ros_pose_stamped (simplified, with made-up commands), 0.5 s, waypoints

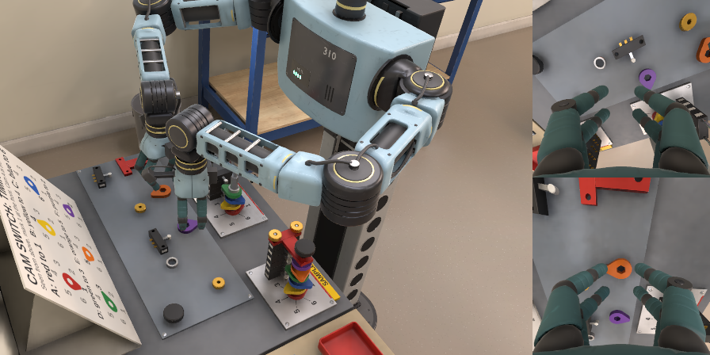R 419 -147 55, 0 0 -100, -100 2 0, 35, tips 19 -26 131, 19 25 131, -19 25 131, -19 -25 131. L 452 38 105, -1 0 -100, -49 -87 1, 33, tips 18 25 131, 19 -25 131, -19 -24 131, -19 25 131. Camera 853 699 887, -50 -56 -65, -79 60 9
right_pose: {position: {x: 0.4193, y: -0.1465, z: 0.0546}, orientation: {x: -0.700, y: 0.714, z: 0.001, w: 0.002}}
right_gripper: {position: 0.0346}
right_thumb: {thumb_x: 0.0185, thumb_y: -0.0255, thumb_z: 0.1311}
right_index: {index_x: 0.0186, index_y: 0.0253, index_z: 0.1311}
right_middle: {middle_x: -0.0186, middle_y: 0.0253, middle_z: 0.1311}
right_ring: {ring_x: -0.0186, ring_y: -0.0250, ring_z: 0.1310}
left_pose: {position: {x: 0.4519, y: 0.0384, z: 0.1047}, orientation: {x: 0.967, y: -0.256, z: -0.004, w: 0.003}}
left_gripper: {position: 0.0333}
left_thumb: {thumb_x: 0.0184, thumb_y: 0.0248, thumb_z: 0.1313}
left_index: {index_x: 0.0186, index_y: -0.0247, index_z: 0.1314}
left_middle: {middle_x: -0.0186, middle_y: -0.0243, middle_z: 0.1311}
left_ring: {ring_x: -0.0186, ring_y: 0.0246, ring_z: 0.1314}

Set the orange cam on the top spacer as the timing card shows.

right_pose: {position: {x: 0.4196, y: -0.1469, z: 0.0494}, orientation: {x: -0.700, y: 0.714, z: 0.001, w: 0.003}}
right_gripper: {position: 0.0345}
right_index: {index_x: 0.0186, index_y: 0.0246, index_z: 0.1310}
right_middle: {middle_x: -0.0186, middle_y: 0.0256, middle_z: 0.1312}
right_ring: {ring_x: -0.0186, ring_y: -0.0253, ring_z: 0.1311}
left_pose: {position: {x: 0.4957, y: 0.0695, z: 0.0501}, orientation: {x: 0.926, y: -0.378, z: 0.004, w: 0.001}}
left_gripper: {position: 0.0335}
left_thumb: {thumb_x: 0.0184, thumb_y: 0.0246, thumb_z: 0.1312}
left_index: {index_x: 0.0186, index_y: -0.0248, index_z: 0.1313}
left_middle: {middle_x: -0.0186, middle_y: -0.0249, middle_z: 0.1311}
